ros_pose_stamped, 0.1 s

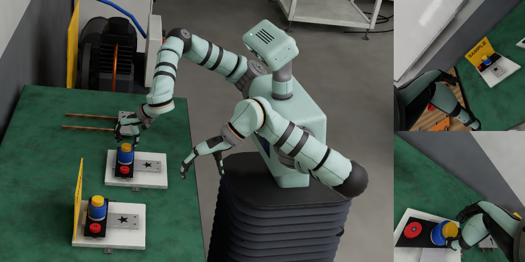R 558 -37 110, 0 0 -100, 77 -64 0, 43, tips 13 11 104, 18 67 105, 4 67 105. L 437 400 291, 0 0 -100, -100 0 0, 81, tips 13 10 103, 18 -89 104, 3 -90 105. Base. Camera 844 1564 1121, -27 -82 -50, -96 23 13
right_pose: {position: {x: 0.5578, y: -0.0366, z: 0.1105}, orientation: {x: 0.906, y: 0.423, z: 0.000, w: 0.002}}
right_gripper: {position: 0.0431}
right_thumb: {thumb_x: 0.0127, thumb_y: 0.0111, thumb_z: 0.1040}
right_index: {index_x: 0.0176, index_y: 0.0667, index_z: 0.1054}
right_middle: {middle_x: 0.0036, middle_y: 0.0668, middle_z: 0.1051}
left_pose: {position: {x: 0.4374, y: 0.3998, z: 0.2915}, orientation: {x: 0.708, y: -0.706, z: 0.001, w: 0.000}}
left_gripper: {position: 0.0806}
left_thumb: {thumb_x: 0.0127, thumb_y: 0.0103, thumb_z: 0.1033}
left_index: {index_x: 0.0178, index_y: -0.0890, index_z: 0.1043}
left_middle: {middle_x: 0.0034, middle_y: -0.0895, middle_z: 0.1052}
base: {forward: 0.0000, left: 0.0000, turn_left: 0.000}

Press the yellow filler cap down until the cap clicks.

right_pose: {position: {x: 0.5573, y: -0.0371, z: 0.1038}, orientation: {x: 0.906, y: 0.423, z: 0.000, w: 0.002}}
right_gripper: {position: 0.0429}
right_thumb: {thumb_x: 0.0126, thumb_y: 0.0109, thumb_z: 0.1041}
right_index: {index_x: 0.0177, index_y: 0.0670, index_z: 0.1054}
right_middle: {middle_x: 0.0030, middle_y: 0.0670, middle_z: 0.1051}
left_pose: {position: {x: 0.4372, y: 0.3997, z: 0.2913}, orientation: {x: 0.708, y: -0.706, z: 0.002, w: 0.000}}
base: {forward: -0.0001, left: -0.0001, turn_left: 0.000}
